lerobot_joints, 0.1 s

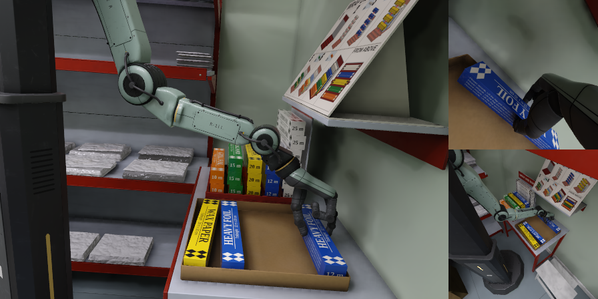R joints 64 13 65 -3 -34 -13, 345 -545 834, -11 -20 -97, 60 -79 10, 24, tips 20 28 148, 20 89 150, 8 53 81, -13 49 73. Torso joints 827. Base. Camera -382 -790 1210, 77 59 -25, 62 -78 7
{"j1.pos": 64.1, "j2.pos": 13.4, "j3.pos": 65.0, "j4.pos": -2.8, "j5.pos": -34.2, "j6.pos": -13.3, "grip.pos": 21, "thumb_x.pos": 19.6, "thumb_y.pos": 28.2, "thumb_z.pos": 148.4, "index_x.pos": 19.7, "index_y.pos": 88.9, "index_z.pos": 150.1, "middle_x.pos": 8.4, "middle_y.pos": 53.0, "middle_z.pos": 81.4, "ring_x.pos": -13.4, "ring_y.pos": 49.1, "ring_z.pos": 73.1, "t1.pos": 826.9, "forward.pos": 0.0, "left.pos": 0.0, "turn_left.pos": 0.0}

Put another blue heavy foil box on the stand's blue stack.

{"j1.pos": 64.2, "j2.pos": 12.0, "j3.pos": 71.8, "j4.pos": -2.4, "j5.pos": -39.5, "j6.pos": -13.8, "grip.pos": 8, "thumb_x.pos": 20.6, "thumb_y.pos": 42.2, "thumb_z.pos": 145.4, "index_x.pos": 21.6, "index_y.pos": 74.9, "index_z.pos": 147.1, "middle_x.pos": 8.4, "middle_y.pos": 53.0, "middle_z.pos": 78.4, "ring_x.pos": -13.4, "ring_y.pos": 50.1, "ring_z.pos": 70.1, "t1.pos": 827.1, "forward.pos": 0.1, "left.pos": 0.1, "turn_left.pos": 0.0}
